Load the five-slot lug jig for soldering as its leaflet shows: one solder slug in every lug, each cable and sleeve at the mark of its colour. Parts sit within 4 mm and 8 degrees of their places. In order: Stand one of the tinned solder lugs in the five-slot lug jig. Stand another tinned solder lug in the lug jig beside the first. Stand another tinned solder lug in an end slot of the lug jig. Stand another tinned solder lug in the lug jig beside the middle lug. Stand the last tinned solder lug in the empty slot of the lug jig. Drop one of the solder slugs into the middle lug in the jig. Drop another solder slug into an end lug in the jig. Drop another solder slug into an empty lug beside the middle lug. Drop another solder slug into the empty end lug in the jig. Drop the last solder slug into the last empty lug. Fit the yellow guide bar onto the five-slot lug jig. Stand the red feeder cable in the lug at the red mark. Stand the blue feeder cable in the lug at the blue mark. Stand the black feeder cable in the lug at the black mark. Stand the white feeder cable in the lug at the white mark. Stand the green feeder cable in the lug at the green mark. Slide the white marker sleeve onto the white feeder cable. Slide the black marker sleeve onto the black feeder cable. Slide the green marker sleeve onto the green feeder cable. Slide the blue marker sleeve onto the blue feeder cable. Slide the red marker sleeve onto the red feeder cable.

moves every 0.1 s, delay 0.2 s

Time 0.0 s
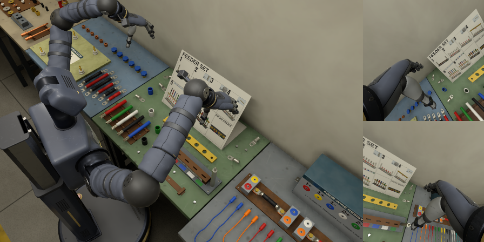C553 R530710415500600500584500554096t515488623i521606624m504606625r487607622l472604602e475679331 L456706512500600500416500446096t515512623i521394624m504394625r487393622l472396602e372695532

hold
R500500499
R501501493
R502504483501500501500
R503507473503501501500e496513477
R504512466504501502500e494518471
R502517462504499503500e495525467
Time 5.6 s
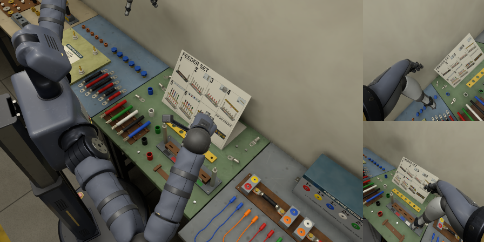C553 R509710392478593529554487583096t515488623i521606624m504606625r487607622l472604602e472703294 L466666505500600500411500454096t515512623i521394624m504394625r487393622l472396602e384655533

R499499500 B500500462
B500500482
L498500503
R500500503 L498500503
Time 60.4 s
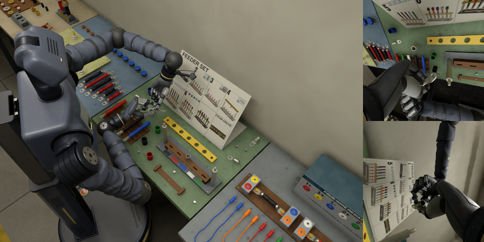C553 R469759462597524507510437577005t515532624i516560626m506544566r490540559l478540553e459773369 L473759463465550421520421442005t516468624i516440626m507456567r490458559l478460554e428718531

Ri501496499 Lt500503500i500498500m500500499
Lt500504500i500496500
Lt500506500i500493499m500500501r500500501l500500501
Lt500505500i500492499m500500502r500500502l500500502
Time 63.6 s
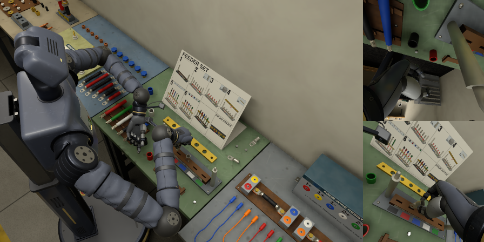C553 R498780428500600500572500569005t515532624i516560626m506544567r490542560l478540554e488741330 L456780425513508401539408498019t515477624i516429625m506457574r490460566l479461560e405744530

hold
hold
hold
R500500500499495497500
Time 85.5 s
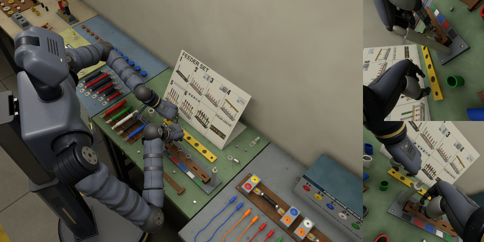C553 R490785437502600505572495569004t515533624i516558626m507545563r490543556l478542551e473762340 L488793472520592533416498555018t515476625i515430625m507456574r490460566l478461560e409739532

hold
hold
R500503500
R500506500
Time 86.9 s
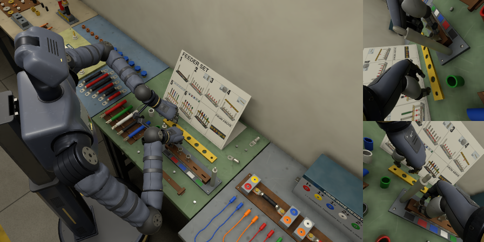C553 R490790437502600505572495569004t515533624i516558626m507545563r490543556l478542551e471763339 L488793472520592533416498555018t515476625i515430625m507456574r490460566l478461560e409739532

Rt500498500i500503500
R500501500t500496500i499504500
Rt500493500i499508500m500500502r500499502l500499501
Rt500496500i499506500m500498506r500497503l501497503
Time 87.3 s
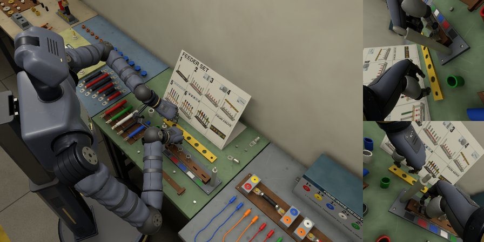C553 R490790437502600505572495569009t515530625i516562626m507545563r490543556l478542551e471763339 L488793472520592533416498555018t515476625i515430625m507456574r490460566l478461560e409739532

Rm500499504r500498506l500498504
Rm499499506r500499504l500500505
Rm499500505r500500503l500499504
Rm500500505r500500502l501499504
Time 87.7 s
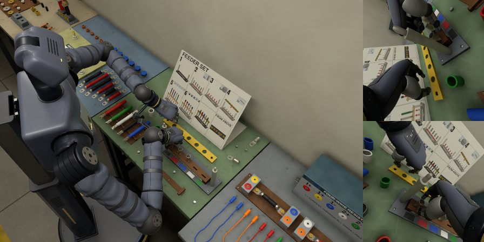C553 R490790437502600505572495569015t515526625i515568626m507544568r490540561l478540555e471763339 L488793472520592533416498555018t515476625i515430625m507456574r490460566l478461560e409739532

Rm500500503r500500502
R500495499m500500502r500500502 L500495500499499500500
R500488500r500500502l500500501 L500486501497496501500
R501479500m500500501r500500502 L501475501493492502500
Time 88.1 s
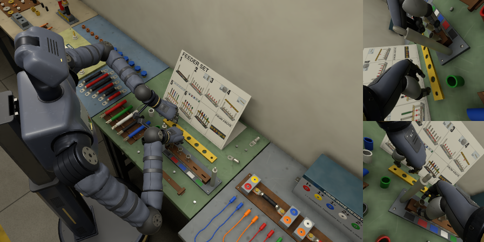C553 R490789437502600505572495569015t515526625i515568626m506543573r490540564l479539559e471763339 L488792472520592533416499554018t515476625i515430625m507456574r490460566l478461560e409738532

R502471501499499500500 L501464502490489504500
R510466504498497500500 L502455502487486505500
R524464509498495500500 L502449502484483506500e506481507
R533467512497494501500 L501451502484483506500e507481505
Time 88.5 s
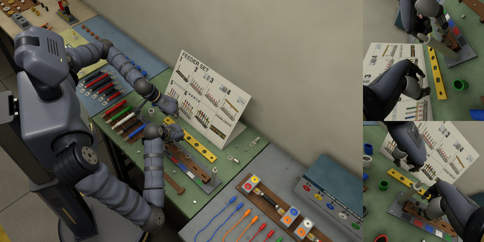C553 R491780437502600505571496570015t515526625i515568626m506543574r490540566l478539559e476760343 L488780472512596524410501543018t515476625i515430625m507456574r490460566l478461560e410734534

R534474513497493501500 L501457502487485505500e506484504
R529483511498495501500 L501466501490489503500
R521489508499497500500 L501475501493493502500
R513493505500498500500 L500485500496496502500
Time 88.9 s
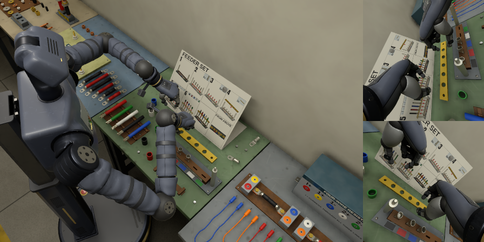C553 R504767442500600501565499576015t515526625i515568626m506543574r490540566l478539559e486751350 L488761472502600505402501521018t515476625i515430625m507456574r490460566l478461560e412727536

L500493500499498501500
hold
hold
R500500500
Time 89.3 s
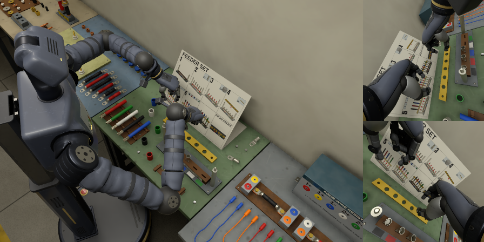C553 R509765444500600500563500578015t515526625i515568626m506543574r490540566l478539559e487750352 L488755472500600500401500516018t515476625i515430625m507456574r490460566l478461560e413726536

B500500498
B500500492
B500500484
B500500475
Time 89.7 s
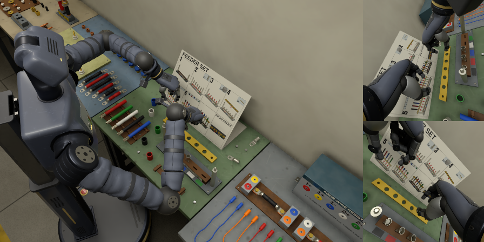C553 R509765443500600500564500577015t515526625i515568626m506543574r490540566l478539559e487750351 L488755471500600500401500517018t515476625i515430625m507456574r490460566l478461560e414726536

R500500498 B500500466
L500500499 B500500458
B500500452
L500500499 B500500445
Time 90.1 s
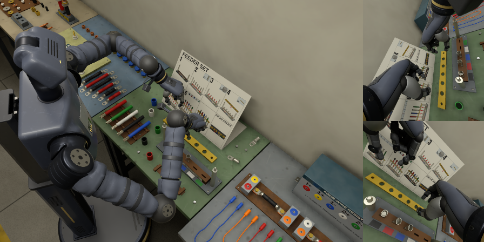C553 R512765431500600500571500571015t515526625i515568626m506543574r490540566l478539559e481750341 L494755461500600500403500526018t515476625i515430625m507456574r490460566l478461560e426726533

R500500499 L500500499 B500500439
B500500433
B500500429
B500500424
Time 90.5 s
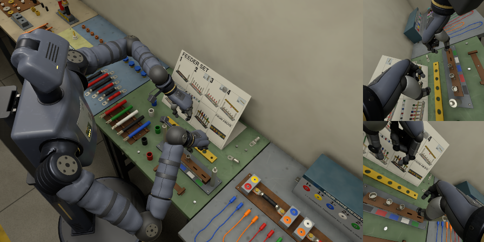C553 R514765408500600500582500557015t515526625i515568626m506543574r490540566l478539559e468750325 L502755441500600500410500543018t515476625i515430625m507456574r490460566l478461560e449726523

B500500421
L500500499 B500500419
B500500418
B500500417
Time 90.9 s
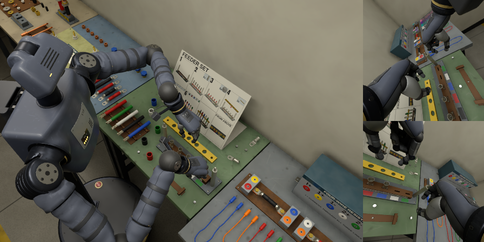C553 R512765378500600500593500536015t515526625i515568626m506543574r490540566l478539559e447750308 L507755412500600500422500563018t515476625i515430625m507456574r490460566l478461560e474726505

B500500417
B500500418
B500500420
B500500423
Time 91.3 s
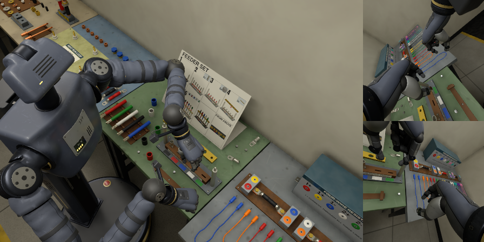C553 R501765348500600500599500512015t515526625i515568626m506543574r490540566l478539559e421750296 L505755382500600500440500580018t515476625i515430625m507456574r490460566l478461560e496726480

B500500427
B500500431
L500499501 B500500437
B500500443
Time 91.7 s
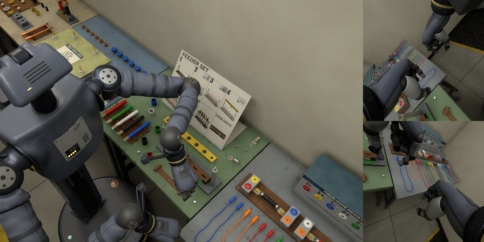C553 R485765324500600500599500490015t515526625i515568626m506543574r490540566l478539559e396750291 L497755356500600500459500591018t515476625i515430625m507456574r490460566l478461560e510726454

B500500450
L500500501 B500500457
B500500465
R501500501 B500500473
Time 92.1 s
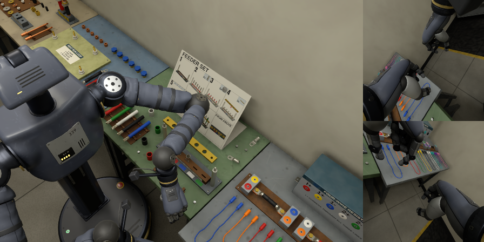C553 R471765309500600500597500474015t515526625i515568626m506543574r490540566l478539559e378750291 L488755339500600500474500597018t515476625i515430625m507456574r490460566l478461560e516726434

L501500501 B500500481
B500500490
R501499501 L501500501 B502500497
B510500500
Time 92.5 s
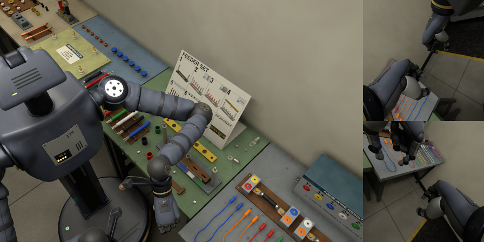C553 R465765304500600500595500468015t515526625i515568626m506543574r490540566l478539559e371750291 L484755333500600500480500598018t515476625i515430625m507456574r490460566l478461560e518726426

B522500501
B535500501
B546500501
B554500500
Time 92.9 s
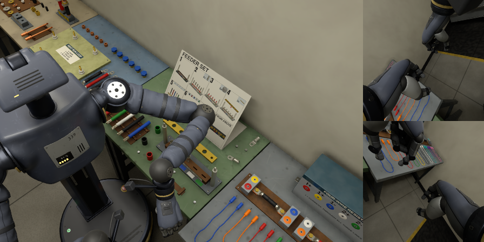C553 R473764297500600500595499468015t515526625i515568626m506543574r490540566l478539559e377750285 L491755326500600500480500598018t515476625i515430625m507456574r490460566l478461560e523726420

L501501499 B560500500
B564500500
B564500501
B562500501
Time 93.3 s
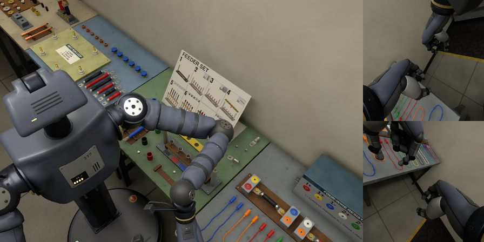C553 R488765279500600500595500468015t515526625i515568626m506543574r490540566l478539559e394750266 L507755309500600500480500598018t515476625i515430625m507456574r490460566l478461560e540726401

B558500501
B552500500
B543500500
B532500500
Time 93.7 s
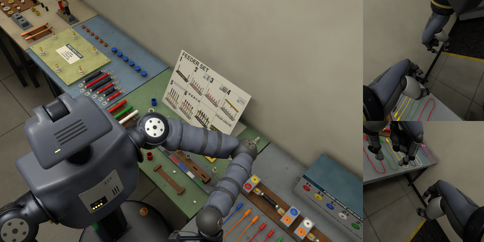C553 R505765260500600500595500469015t515526625i515568626m506543574r490540566l478539559e411750247 L524755289500600500480500598018t515476625i515430625m507456574r490460566l478461560e557726383

R498499502 B519500500
B507500501
B501500504
B499500510
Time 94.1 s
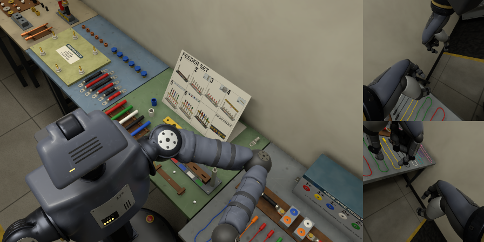C553 R512765253500600500595500469015t515526625i515568626m506543574r490540566l478539559e418750240 L530755283500600500479500598018t515476625i515430625m507456574r490460566l478461560e563726376

B499500517
B500500524
B501500531
R501500501 L501500501 B500500537
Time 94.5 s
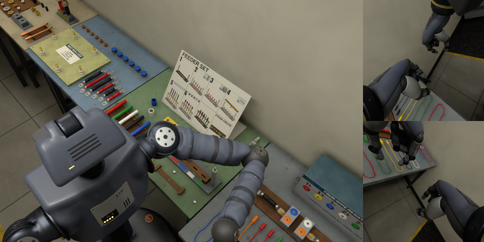C553 R516765257500600500596500473015t515526625i515568626m506543574r490540566l478539559e423750240 L533755287500600500475500597018t515476625i515430625m507456574r490460566l478461560e562726382

L500499502 B500500543
B500500548
L500500501 B500500554
B500500559
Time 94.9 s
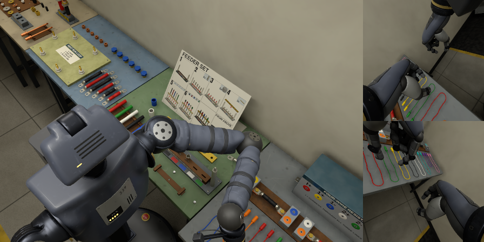C553 R527765269500600500599500485015t515526625i515568626m506543574r490540566l478539559e437750240 L541755301500600500463500593018t515476625i515430625m507456574r490460566l478461560e558726398

B500500564
R500499501 B500500568
B500500572
B500500575
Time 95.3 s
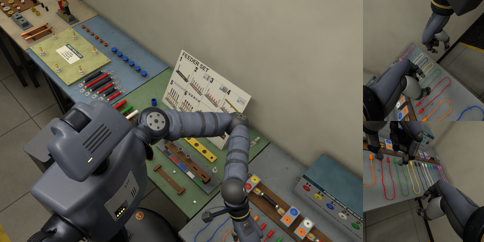C553 R542765289500600500600500504015t515526625i515568626m506543574r490540566l478539559e459750243 L549755323500600500446500584018t515476625i515430625m507456574r490460566l478461560e547726422

B500500578
R500500501 B500500581
B500500583
B500500585
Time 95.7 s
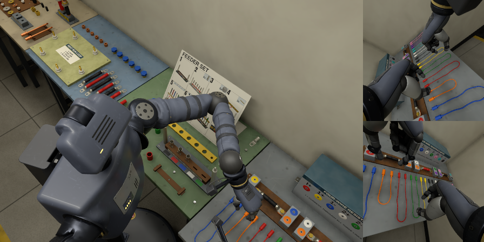C553 R554765316500600500596500527015t515526625i515568626m506543574r490540566l478539559e484750253 L553755351500600500428500570018t515476625i515430625m507456574r490460566l478461560e528726447

B500500585
B500500586
B500500585
B500500585
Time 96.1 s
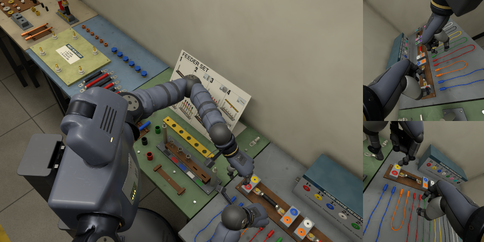C553 R560765349500600500586500551015t515526625i515568626m506543574r490540566l478539559e508750269 L550755382500600500413500549018t515476625i515430625m507456574r490460566l478461560e502726468

B500500583
B500500582
B500500579
B500500576
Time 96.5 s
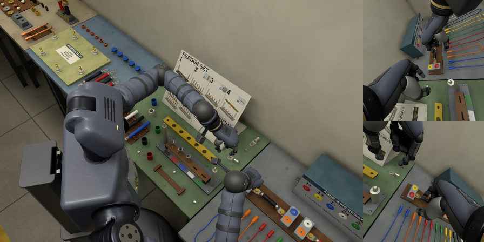C553 R557765381500600500571500571015t515526625i515568626m506543574r490540566l478539559e527750291 L539755411500600500403500526018t515476625i515430625m507456574r490460566l478461560e471726482

B500500572
R500500499 B500500568
B500500564
B500500560
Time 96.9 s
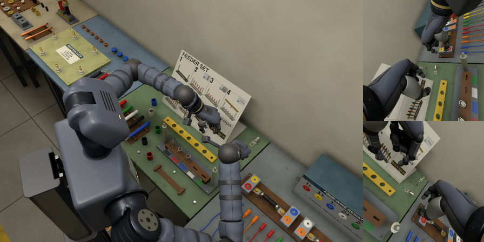C553 R547765411500600500552500586015t515526625i515568626m506543574r490540566l478539559e539750314 L523755435500600500400500502018t515476625i515430625m507456574r490460566l478461560e442726488

B500500555
B500500549
B500500543
B500500537
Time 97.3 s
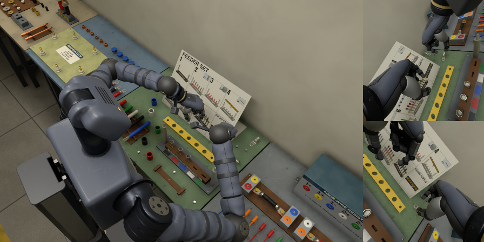C553 R537765429500600500537500593015t515526625i515568626m506543574r490540566l478539559e544750332 L508755449500600500401500486018t515476625i515430625m507456574r490460566l478461560e420726488

R501500499 B500500531
B500500524
L501500499 B500500517
R501500498 B500500511
